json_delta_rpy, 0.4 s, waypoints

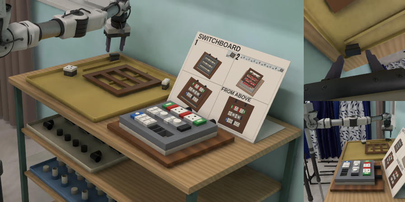R 955 202 69, 6 23 -97, -95 32 2, 57. Base. Camera -545 -1455 818, 67 62 -41, 70 -71 5

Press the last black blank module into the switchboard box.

{"arm": {"position": {"x": 5.3, "y": 3.4, "z": -7.8}, "rotation": {"roll": 9.6, "pitch": -3.5, "yaw": -2.2}}, "base": {"forward": 0.1, "left": 0.0, "turn_left": 0.0}}
